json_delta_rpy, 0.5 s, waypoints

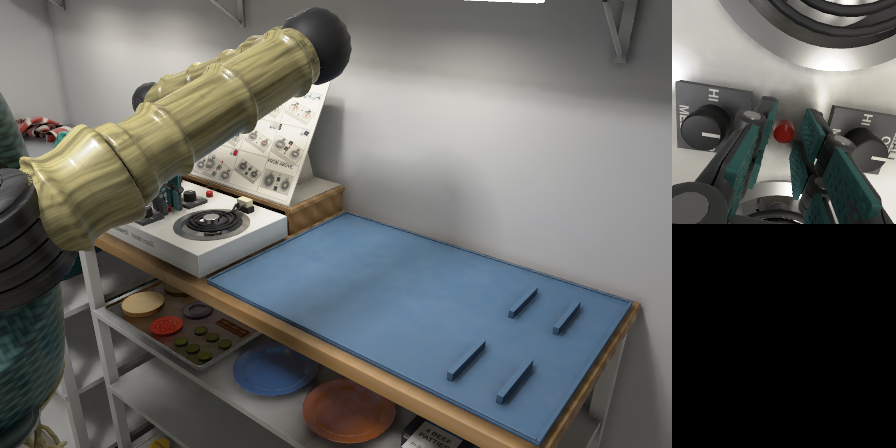R 566 201 942, 2 1 -100, 99 -12 2, 23. Base. Camera -146 -884 1444, 71 58 -41, 63 -77 0

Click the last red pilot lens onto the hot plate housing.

{"arm": {"position": {"x": -2.1, "y": 0.0, "z": 40.7}, "rotation": {"roll": 0.0, "pitch": -0.1, "yaw": 0.0}}, "base": {"forward": 0.1, "left": 0.0, "turn_left": 0.0}}
